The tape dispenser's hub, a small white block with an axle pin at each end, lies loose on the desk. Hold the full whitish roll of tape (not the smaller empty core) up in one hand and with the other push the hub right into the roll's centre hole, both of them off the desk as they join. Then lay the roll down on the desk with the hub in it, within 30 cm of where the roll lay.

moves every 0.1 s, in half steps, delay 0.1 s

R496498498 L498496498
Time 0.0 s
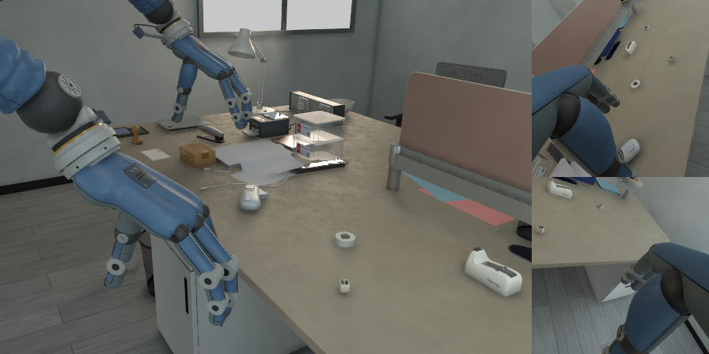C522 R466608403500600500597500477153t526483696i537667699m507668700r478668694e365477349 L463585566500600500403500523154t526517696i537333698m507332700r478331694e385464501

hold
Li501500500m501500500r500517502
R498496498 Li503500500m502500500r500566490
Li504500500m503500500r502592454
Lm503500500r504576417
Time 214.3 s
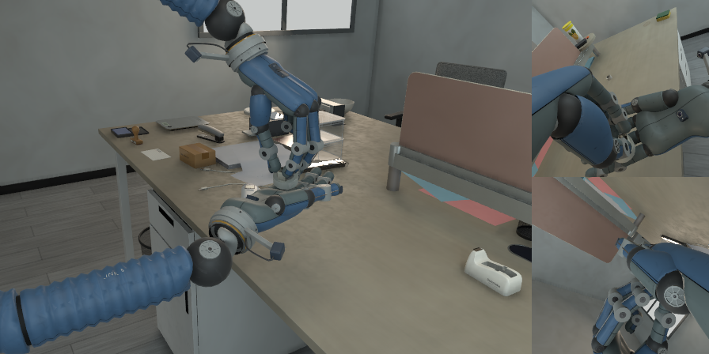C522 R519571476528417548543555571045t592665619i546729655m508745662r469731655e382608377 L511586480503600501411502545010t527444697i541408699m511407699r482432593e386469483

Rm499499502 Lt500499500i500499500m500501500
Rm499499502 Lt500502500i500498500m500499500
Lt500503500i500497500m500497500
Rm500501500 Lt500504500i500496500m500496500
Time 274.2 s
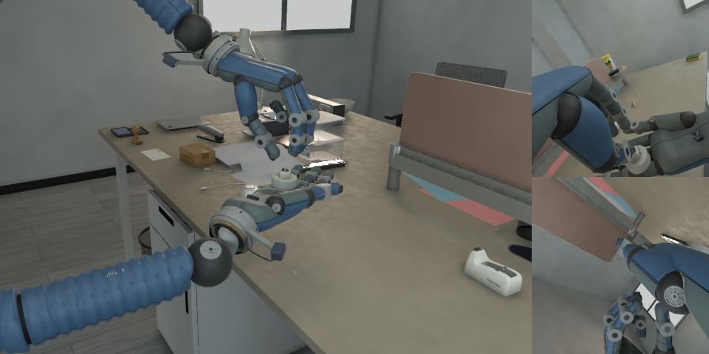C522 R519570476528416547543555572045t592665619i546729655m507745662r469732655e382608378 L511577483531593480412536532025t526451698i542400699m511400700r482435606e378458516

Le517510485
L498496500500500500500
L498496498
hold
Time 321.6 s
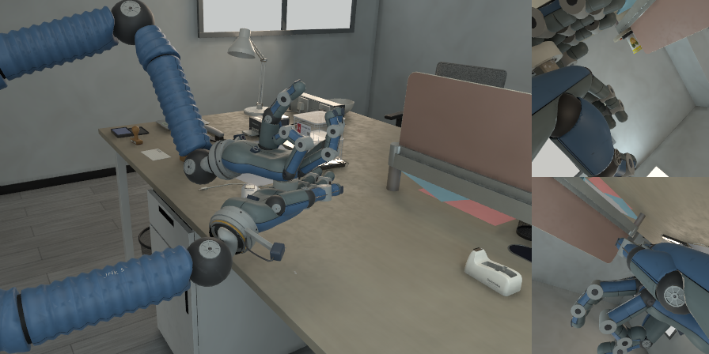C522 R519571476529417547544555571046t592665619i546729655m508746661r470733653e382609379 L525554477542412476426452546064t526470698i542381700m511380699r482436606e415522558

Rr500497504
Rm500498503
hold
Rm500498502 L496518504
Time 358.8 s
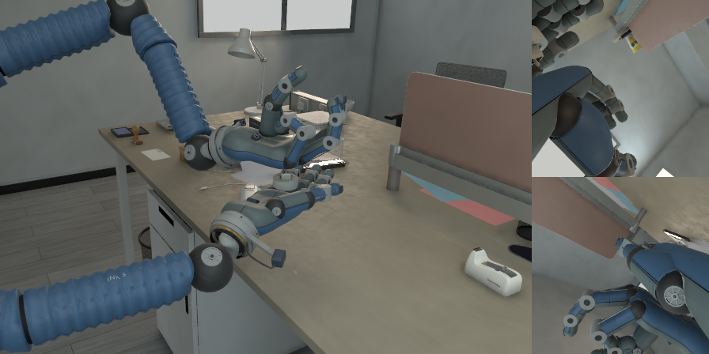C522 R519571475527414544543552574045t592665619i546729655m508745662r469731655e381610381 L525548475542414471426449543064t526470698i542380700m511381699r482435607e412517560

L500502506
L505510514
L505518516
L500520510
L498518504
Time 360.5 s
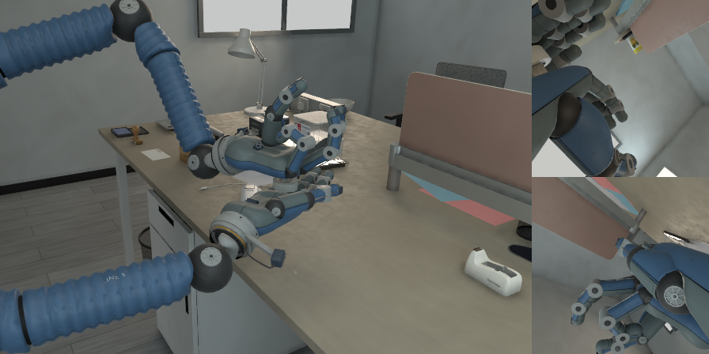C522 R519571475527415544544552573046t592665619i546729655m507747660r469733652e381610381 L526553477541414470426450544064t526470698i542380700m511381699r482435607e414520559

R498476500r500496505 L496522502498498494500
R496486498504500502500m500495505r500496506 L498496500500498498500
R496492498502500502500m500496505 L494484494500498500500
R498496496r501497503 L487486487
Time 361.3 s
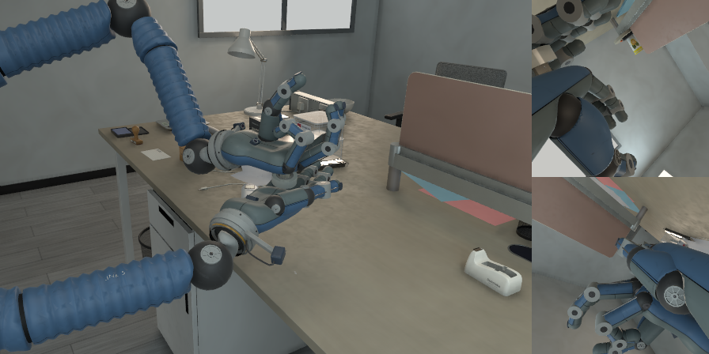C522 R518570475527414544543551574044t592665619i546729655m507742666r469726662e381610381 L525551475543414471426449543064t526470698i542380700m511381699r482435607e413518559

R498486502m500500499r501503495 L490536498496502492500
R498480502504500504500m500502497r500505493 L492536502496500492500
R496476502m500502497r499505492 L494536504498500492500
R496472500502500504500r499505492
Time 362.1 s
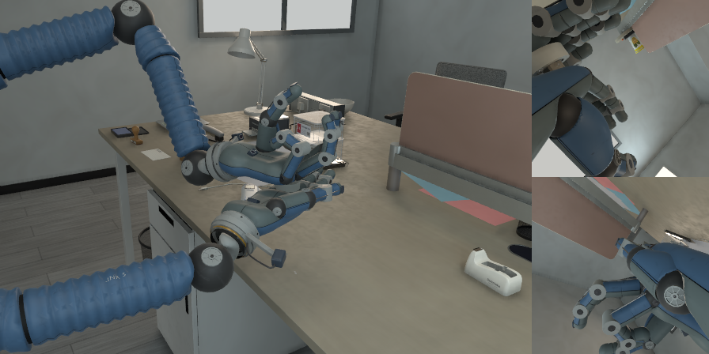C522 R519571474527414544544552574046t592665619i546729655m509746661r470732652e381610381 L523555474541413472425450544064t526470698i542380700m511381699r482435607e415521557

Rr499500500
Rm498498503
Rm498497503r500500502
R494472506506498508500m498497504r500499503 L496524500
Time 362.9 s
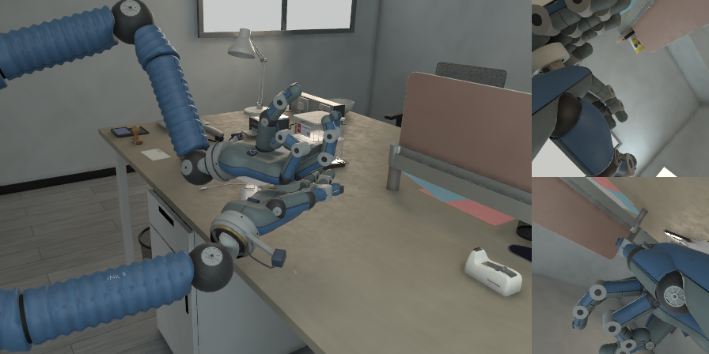C522 R519571474528414544544552574046t592665619i546729655m508746661r469732652e381610381 L523555473541413472425450544064t526470698i542380700m511381699r482435607e415522557

R494454510r500498504 L496546502491500488500
R494452510508498508500r500497504 L496546502
Rr500497504
R496450508m500497504r500497504 L494546502494500490500
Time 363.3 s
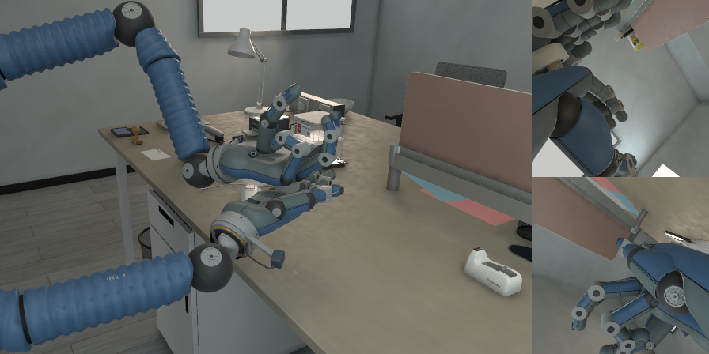C522 R519571475528414543544552573045t592665619i546729655m507745662r469732654e381610382 L523555474539412473424452545064t526471698i542380700m511381699r482435607e416523557

Rr500497504
Rm500497503r500497504
Rm500495505
L496550504
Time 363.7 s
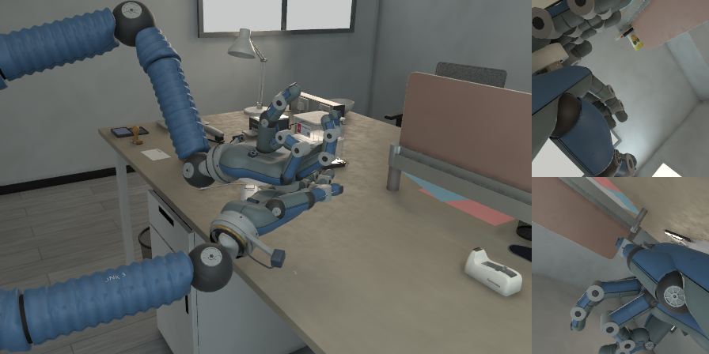C522 R519571475528414543544551574046t592665619i546729655m507746662r469731655e381610382 L523555473539412472424452545064t526470698i542380700m511381699r482435607e416523557

Rm500497503
hold
hold
hold
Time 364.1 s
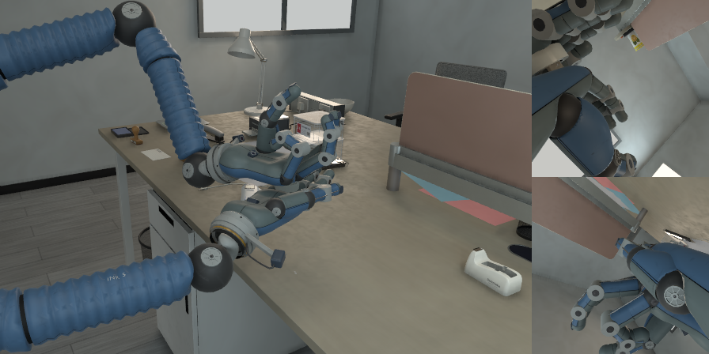C522 R519571475528414543544551574045t592665619i546729655m507744663r469731655e381610382 L523555473539412472424452545064t526471698i542380700m511381699r482435607e416523557

hold
Rm501498502
hold
Rm500498503
Rm500499502
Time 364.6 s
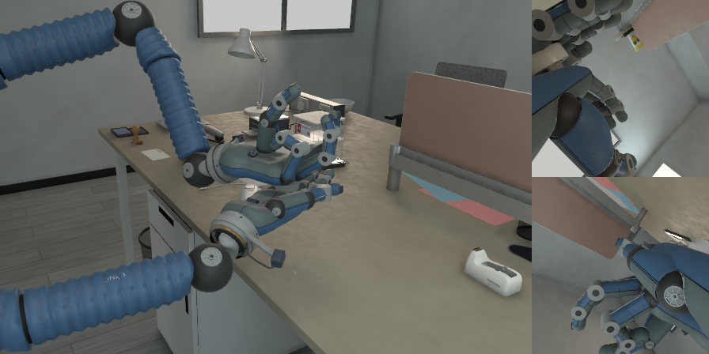C522 R519571475528414543544551574045t592665619i546729655m508744663r469731655e381610382 L523555473539412472425452545064t526470698i542380700m511381699r482435607e416523557

Rm500498503
hold
R498454504506498510500 L498548506495500488500
R496454502505498512500 L500548510497502486500
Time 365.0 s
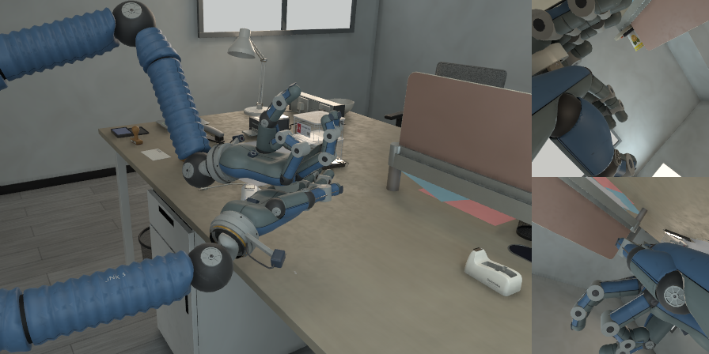C522 R519571475528414543544551574045t592665619i546729655m508745662r469731655e381610382 L523555473539412472425452545064t526470698i542380700m511381699r482435607e416523557

R496456500503498512500m499497503r501497503 L503550514499502486500
L505552516501502486500
Rm499497504
Rm499496505r500498503
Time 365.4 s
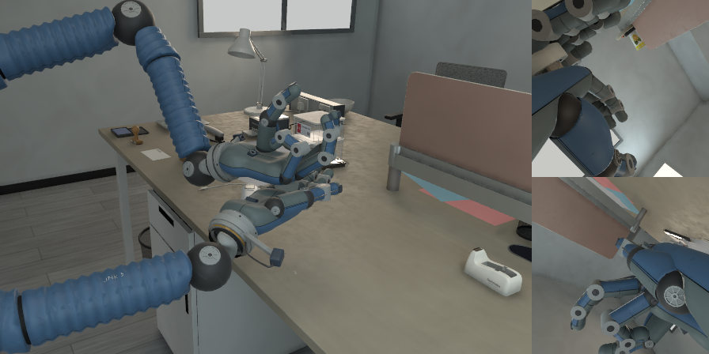C522 R519570475528414543544552574045t592665619i546729655m508745661r470731655e381611381 L523555473539413471425451545064t526470698i542380700m511381699r482435607e415522557

R500458502 L501550512499498484500
R500456504505498512500m499495507 L500550510497498484500
R502456506504498510500 L496550506493498486500
R502456508506498508500r499497504 L496552502491498488500
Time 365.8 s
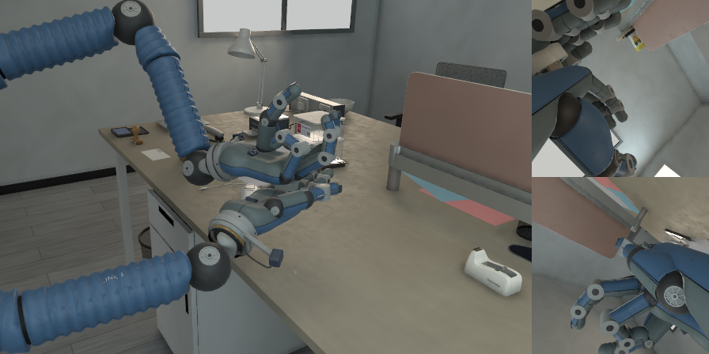C522 R519570475528414543544551574046t592665619i546729655m507746661r470732655e380611381 L523555473540413472425451545064t526470698i542380700m511381699r482435607e415522557

R502454510508500508500m500496504 L494552498490498490500
R502452510510500506500m500498503r500497504 L492552494488496493500
R503452512512502505500m500497503r500498503 L490552492486496495500
Rr500499501 L488552493
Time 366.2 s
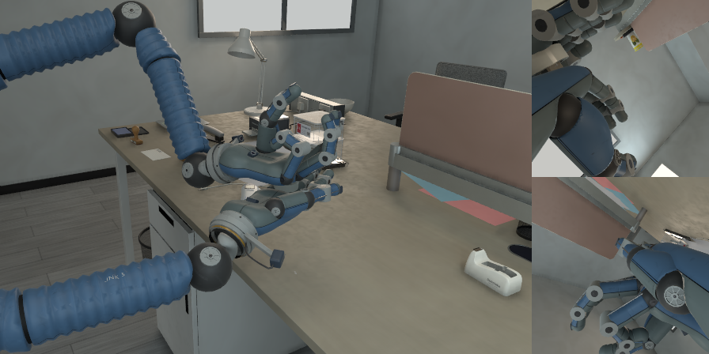C522 R519571475529414543543551574046t592665619i546729655m507746662r469731656e381610382 L523555473539412473424452545064t526470698i542380700m511381699r482435607e416523557

R501448512512502503500m500495506r500498502 L490552494484498497500
R498446510m500496504r501497503 L490552496484498497500
Rm500498501 L492552498486498497500
R496446504512500503500 L494552502488500497500
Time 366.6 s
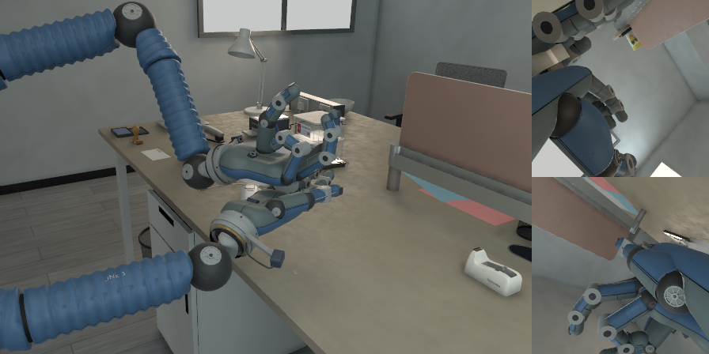C522 R520572476529415543543552574044t592665619i546729655m508743666r469728659e381610382 L522555473538412473423453544064t526470698i542380700m511381699r482435607e416523556

R496446502510500506500m500500499r500502497 L496554506490502496500
R496448500508498506500m500500498r500502496 L498554510492502494500
R496450498506498508500m500500498r500502496 L501554514494502492500
R496452496504496508500m500500497r500502495 L503554518496502490500
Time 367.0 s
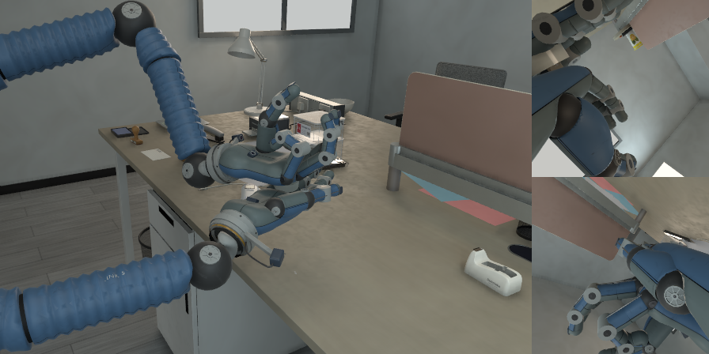C522 R519571476529415543543552574044t592665619i546729655m508742666r470728660e381610382 L522555472538412471424452544064t526470698i542380700m511381699r482435607e416523557

R496454494m500502495r499502495 L505554520497502488500
R496456496502496510500m500502494r499502495 L503554520499504486500
Rm500499498r499499498
Rm500493506r500496503 L501550514
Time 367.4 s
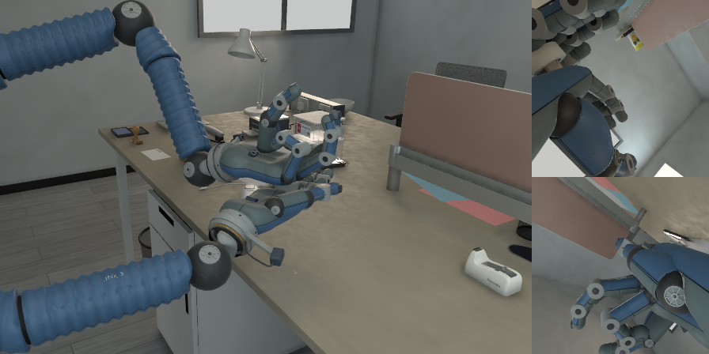C522 R519570475528415544543552574047t592665619i546729655m508748656r469733651e381610381 L523555473538413471424452544064t526470698i542380700m511381699r482435607e416523557

R500460500504498510500m499495507r500497503 L498548510497500488500
R500460502506498508500m499497506r499498504 L498548506495498488500
R502460506508500508500m500496507 L496548502494498490500
R502458508510500506500m500494509r500497506 L494550500490498490500
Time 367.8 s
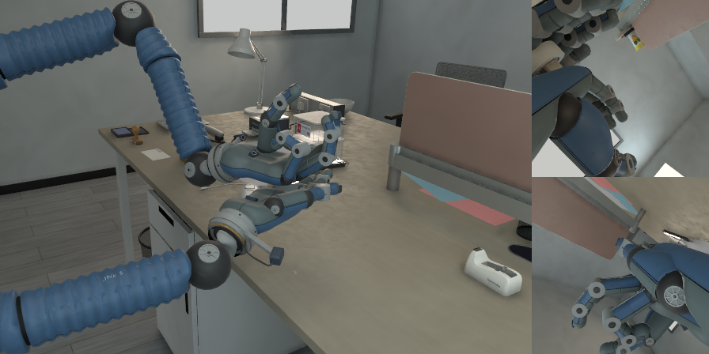C522 R519570475529415544543552574047t592665619i546729655m508749654r469734648e381611380 L523555474539413471425452545064t526470698i542380700m511381699r482435607e416523557

R502458510510502506500m500494509r500496506 L492550496488496493500
R503456512512502505500m500494508r500496506 L490550492484496495500
R501454512514502505500m500495507r500496506 L488550491484496497500
R499452516m500498504r500499502 L488548491484498497500
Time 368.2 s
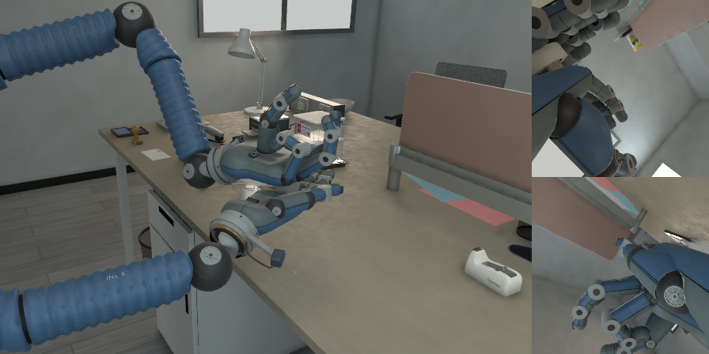C522 R520571475529414543544552574045t592665619i546729655m508746660r469732653e381610382 L523555474539412472424452544064t526470698i542380700m511381699r482435607e416523557

R497450516514500503500m500497504r500496505 L490548490484498497500
Rm499497504r500497504
R497448514512500505500 L494546494484498495500
R496448510 L494546496486500493500
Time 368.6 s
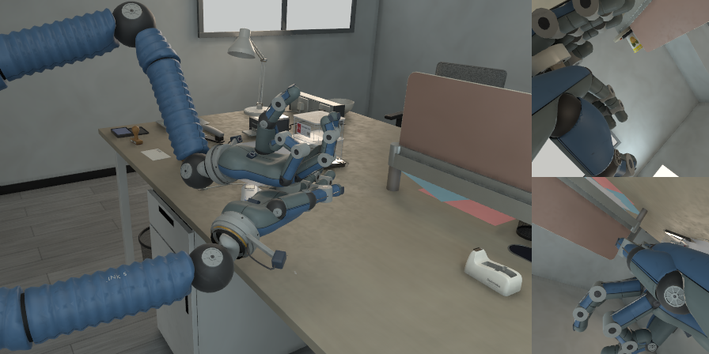C522 R520571475528414543543551574044t592665619i546729655m508743664r470730656e381610383 L522556473540412472424452543064t526470698i542380700m511381699r482435607e416523557

R494450508508500508500m499499502 L496546500490500492500
R492452506 L498548504492502490500
R494452504506498510500m500498502r499499501 L502548510493502488500
R494454502505498512500 L505550514497502486500
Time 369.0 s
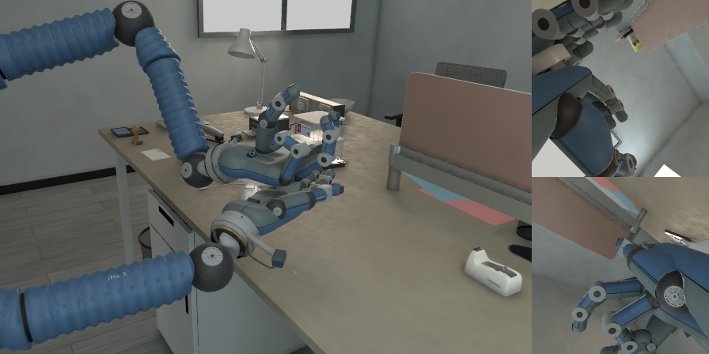C522 R519571475528414543544552574046t592665619i546729655m507746662r470730656e381610382 L522555473540413471424451544064t526470698i542380700m511381699r482435607e416523557

R494456502503496512500 L507550516499502484500
Rr500499502 L505550516
R498458500 L505550516501502484500
Rm500496505 L505550516
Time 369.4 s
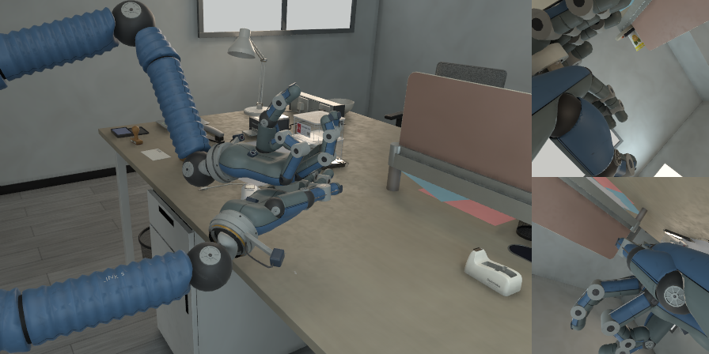C522 R519571475528414543544551574046t592665619i546729655m508746661r469733654e380610382 L522555473539413471425451545064t526471698i542380700m511381699r482435607e416523558

R500456502 L503550514499500486500
R500454504504498510500m500495506 L501550512497498486500t501499500
R500454506 L498550508495498488500
R500454508506500508500m500495506 L496550504493498488500
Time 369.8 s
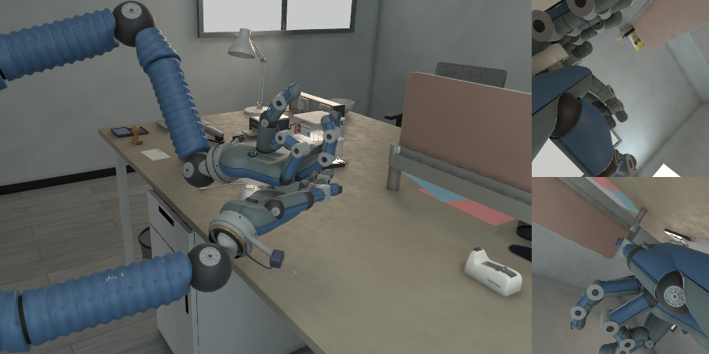C522 R519571475528414543543551574046t592665619i546729655m508746661r469733653e380611382 L523555473540412472425452545064t526471698i542380700m511381699r482435607e416523557

R501454512508500508500 L494550498492498490500
R503454512510500506500 L492552494490498492500
R501452514510500506500 L490552492488498495500
R501450514510500504500 L488550491486498495500
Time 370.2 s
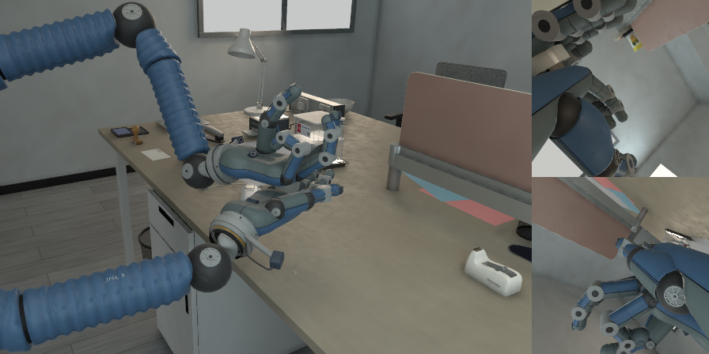C522 R519571475529414542544551574044t592665619i546729655m508743664r469732655e380611383 L523555473540412474424452545064t527471698i542380700m511381699r482435607e416524557

R499448514512502503500m499498502
R499448512m499499501r500498501
R496450510512502503500 L492550494486498497500
R496450508510500504500m499500500r500498502 L494550498488498497500e532560460
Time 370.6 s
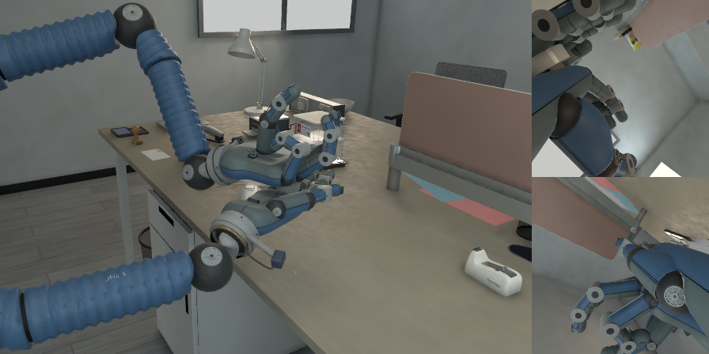C522 R520571475529414543543551574044t592665619i546729655m508743665r469731656e381610383 L522555473538412473423453544064t527470698i542380700m511381699r482435607e416524557

R494450508508500506500m499500500r501498502 L496548500490500494500
R496450506m500499500 L496548504492500492500
R496450506508500508500m500499501
R496452506r500499502 L496548504492500492500
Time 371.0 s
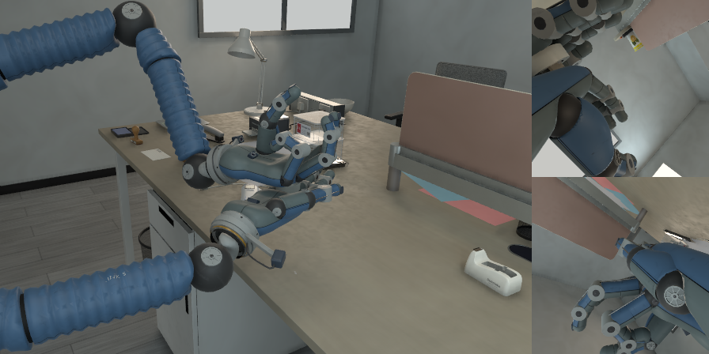C522 R519571475528414543544552574045t592665619i546729655m507744662r470730656e381610382 L523556473539412472424452544064t527470698i542380700m511381699r482435607e416523556

hold
Rm500497504r500497504
Rr500497504
Rm501496505r499497504
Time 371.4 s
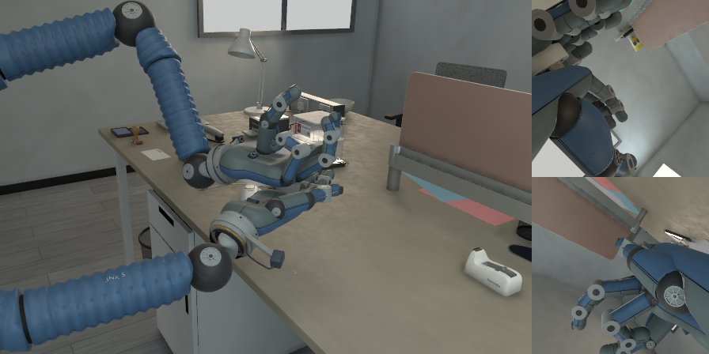C522 R519571475528414543544551574046t592665619i546729655m507746660r470732655e380611382 L523556473539412472424452544064t527470698i542380700m511381699r482435607e416523556

hold
Rm501496505
Rm500496505
hold
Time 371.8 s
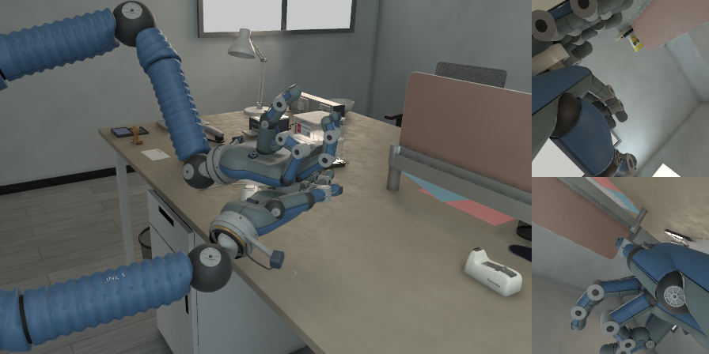C522 R519571475528414543544551574045t592665619i546729655m508745662r469731655e380611382 L523556473539412472424452545064t527470698i542380700m511381699r482435607e416523556

Rm500496505
hold
Rr500497503
R498450506506498508500m499497504
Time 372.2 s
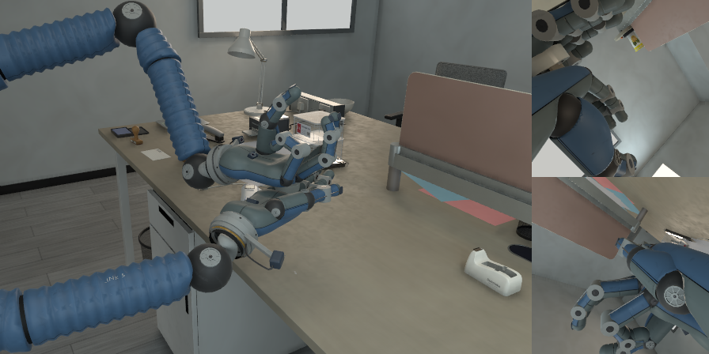C522 R519571475528414542544551574045t592665619i546729655m508745662r469731656e380611382 L523556473539412472424452545064t527470698i542380700m511381699r482435607e416523556

R498450506
hold
Rr500499501
R500450504
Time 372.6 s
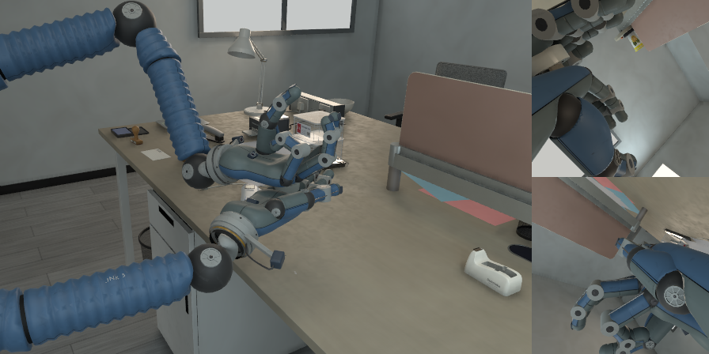C522 R519571475528414543543551574045t592665619i546729655m508745662r469730656e380611383 L523556473539412472424452545064t527470698i542380700m511381699r482435607e416523556

L494548504496500492500
R502450504504500506500m500496505 L492548504
Rr500499502 L492548506496500494500
R500450502502498506500m500496505 L494548508498500492500
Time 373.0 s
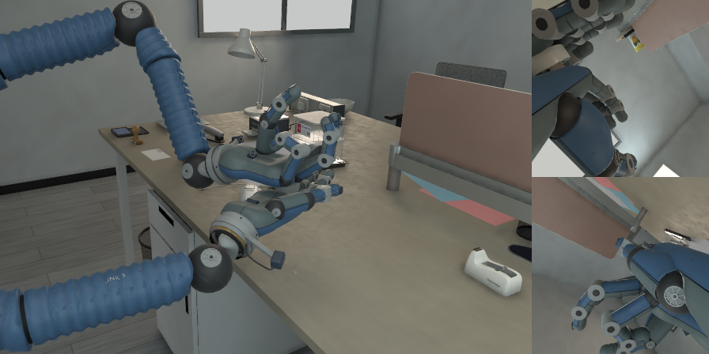C522 R519571475528414543544551574045t592665619i546729655m508745662r469730656e380611382 L522556473540413472425451545064t527470698i542380700m511381699r482435607e416522557

R500454500502498508500m500497503r500499502 L497554512502502492500
R500458498500498510500 L501556514504502490500
R500458496m500497503 L501556518504502490500
R500458496498496510500 L501554520503502488500
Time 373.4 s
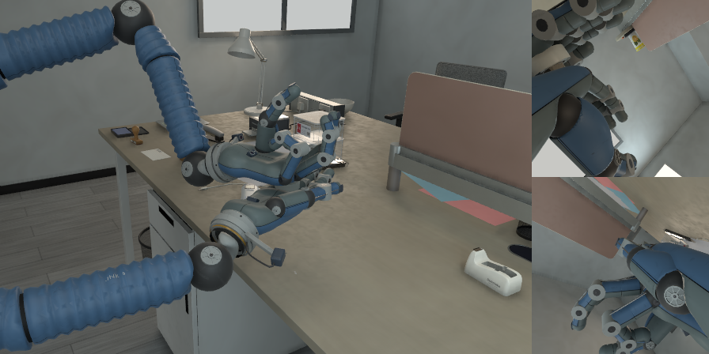C522 R519570475528414543544551574045t592665619i546729655m508745663r469733653e381610382 L522555473539413471425451545064t527470698i542380700m511381699r482435607e416522557

hold
R502458498500496510500 L499554516
R502458500500498508500m500496504r501496504 L497556514504500490500
R502458502502498508500r501496505 L494556510502498490500
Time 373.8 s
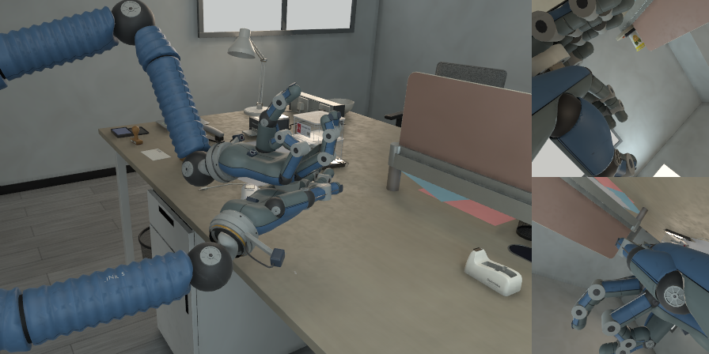C522 R519570475528414543544551574045t592665619i546729655m508745662r469733653e381610382 L523555473540413472425451545064t527470698i542380700m511381699r482435607e416522557

R502456504502498506500m500497504r501495505 L492554506498498492500
R504454506504500506500m500496505 L490554500496498494500
R504454508506500504500m500497504r501496505 L488554499494498496500
R505452512508502504500m500498503r500497504 L488554495490496498500
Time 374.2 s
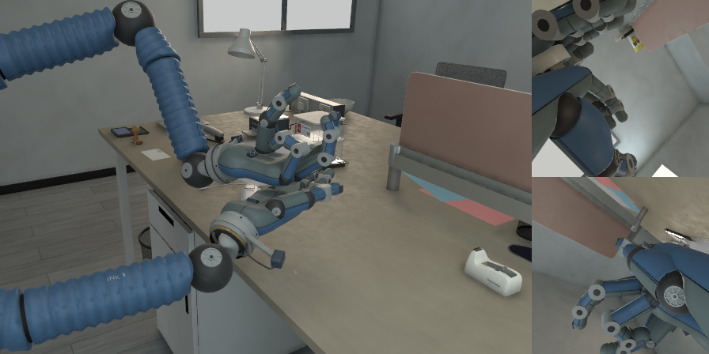C522 R519571475527414543544551574045t592665619i546729655m507744664r470730656e381610383 L522555473540412473425452545064t527470698i542380700m511381699r482435607e416522557

R505452512510502504500r500498503 L486554495
Rm500499501 L486554493488498501500
L486554493486498501500
Rm501500500r501499502 L488554495
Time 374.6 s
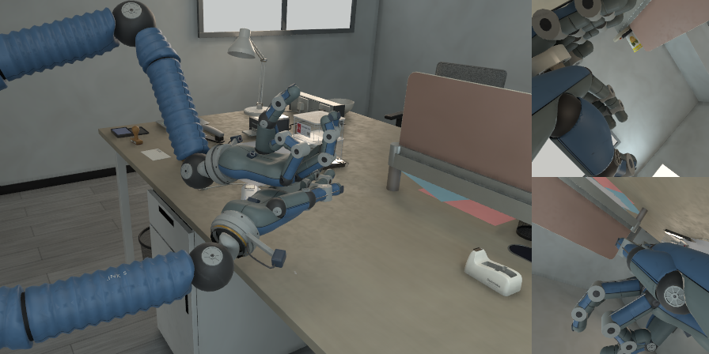C522 R520571475528414543543551574044t592665619i546729655m507743665r469730657e381610383 L522555473539412472424452543064t527470698i542380700m511381699r482435607e416523556

R500450504510502502500r501499501 L490554496488498501500
R500450502508500502500r500499501 L492552500490500500500
R498450500506500504500m500500501r500499500 L494552504494502498500
R498450500504500506500m500500501r500498501e514476495 L496550510496502494500
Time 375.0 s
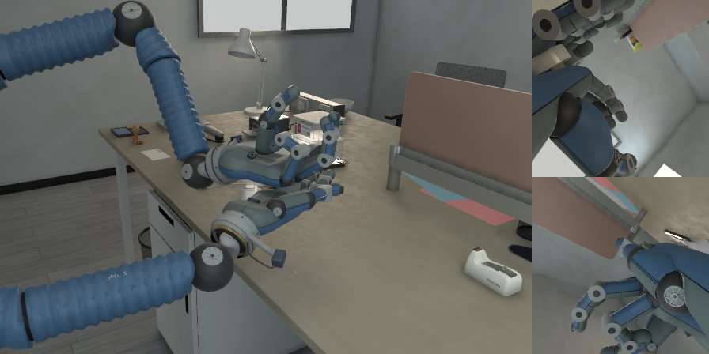C522 R520571475528414543543551574045t592665619i546729655m508744663r470731656e381610383 L522556473539413471424452543064t527470698i542380700m511381699r482435607e416522556

R496452498502500508500m500499500r500498502 L499550512498502492500
R496452496502498510500m499498502r500497504 L499550516500502490500
R496456496501496512500m499496505r500497504 L501554520502502490500
R498458496m499495505r500498503 L503556522503502488500
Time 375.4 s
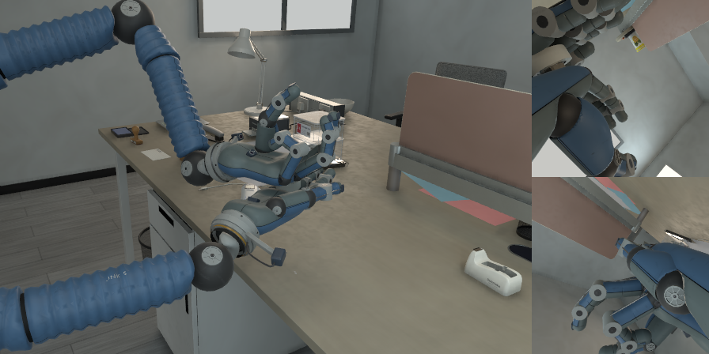C522 R519570475527414543544551573047t592665619i546729655m508749658r470731655e381610382 L522555473540413470425451544064t527470698i542380700m511381699r482435607e415521557

hold
R500458498500496510500m499495505 L503556520503500486500
R502456498500496510500m499494505 L501554516501500486500
R502452500502498510500 L497552512497500488500
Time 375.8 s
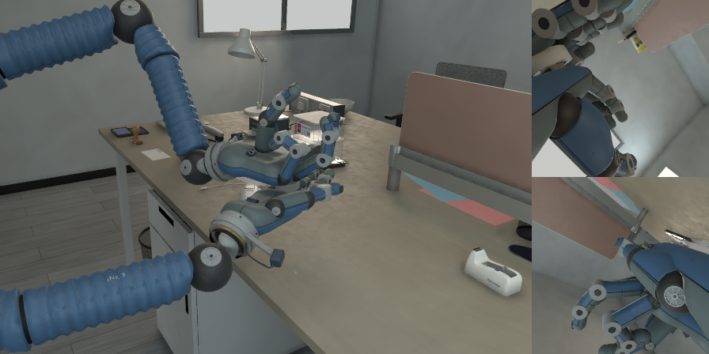C522 R519571475527414543544551574047t592665619i546729655m508748660r470732655e381610382 L522556473541414471426450544064t527470698i542380700m511381699r482435607e415521558

R502454502504498508500m500495503 L494552506496500490500
R504458506506500506500m501495503r500497504 L490556502494498492500
R504458510508500506500m501495503 L488556499494496494500
R505454512508500504500m501497502r500496504 L488556495492496498500
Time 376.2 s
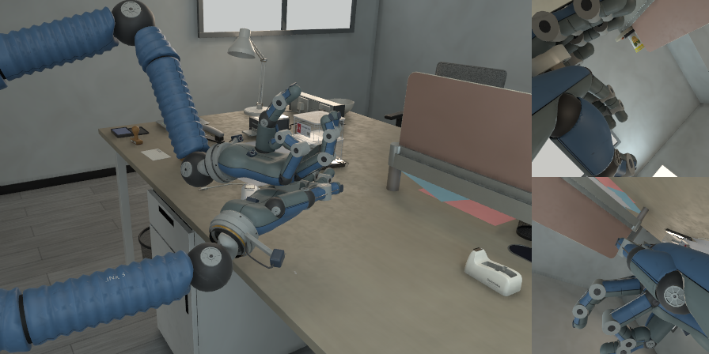C522 R519570475527414542544551574044t592665619i546729655m507742663r469732654e381610382 L523555474540413473425452545064t527470698i542380700m511381699r482435607e416522557

R505452512510502504500m500501499 L486554493488496501500
R503452512510502502500m500502499 L486554491t499500500
hold
R500450510m500500501 L490552494488500497500
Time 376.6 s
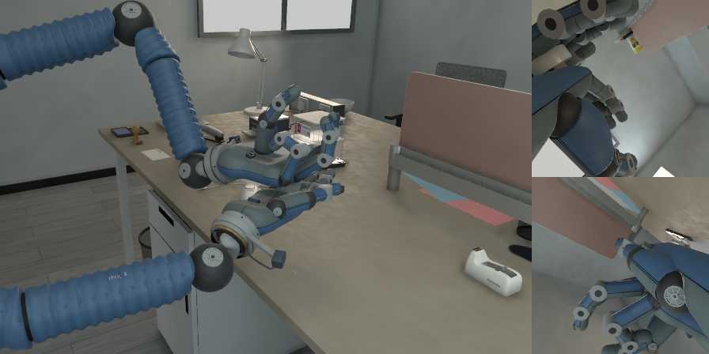C522 R520571475528414542544551574043t592665619i546729655m508741664r469729657e381609383 L522556473541413474424451543064t527470698i542380700m511381699r482435607e416523557

R498450508508500504500m500501500r501499502 L492550496490502496500
R496450506m500501501 L492550500492502496500
R496450502504500506500r500499501 L494550504494502494500
R494452500504498508500m500498504 L496548508496502492500
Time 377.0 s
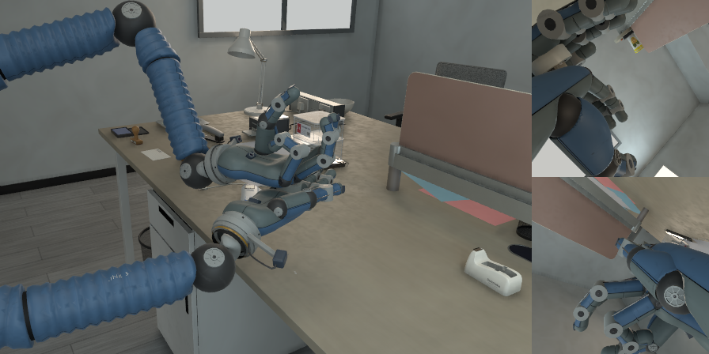C522 R520571475527414543544551574045t592665619i546729655m508744661r470731656e381609383 L522556473540413472424451544064t526471698i542380700m511381699r482435607e416522557

R494452498502498510500m500497504 L499548512500502490500
R496452496500496510500 L501548516502502490500
R498452496501496512500m500496506r499498503 L503548518503502488500
R498452496499496512500m500496506 L503548520505502488500
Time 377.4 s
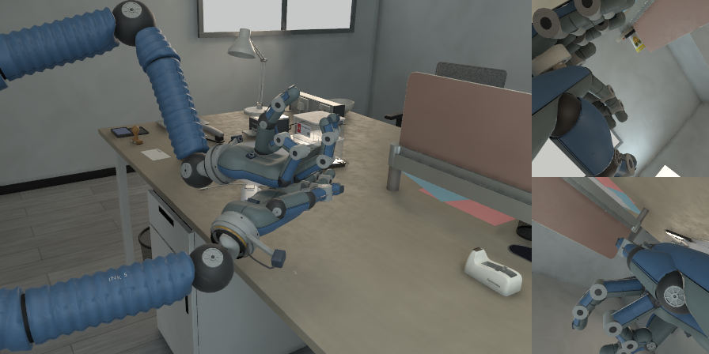C522 R519571475527414543545551574046t592665619i546729655m508747660r470731654e381610382 L522556473540413471425451545064t526471698i542380700m511381699r482435607e416522557

Rm500494508 L503548520505502486500t501499500
Rm500492509r500496505 L501550518505502486500
R502454498501496512500m500492509 L501550516503500486500
R504452500503496512500m500493508 L499550512501500488500
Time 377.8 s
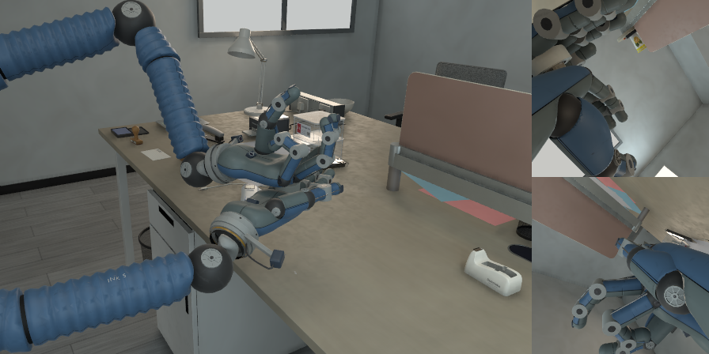C522 R519571475527414543545550574046t592665619i546729655m508747660r469733654e381610382 L522556473541413472426451545064t526471698i542380700m511381699r482435607e416522557

R504452504502498510500m500495506r500496505 L496550508500498490500
R504452506504498510500r500496505 L494550504498498492500
R504450510506500508500r500496505 L492550500494498494500t502498500
R504450510508500506500 L490550496492498494500
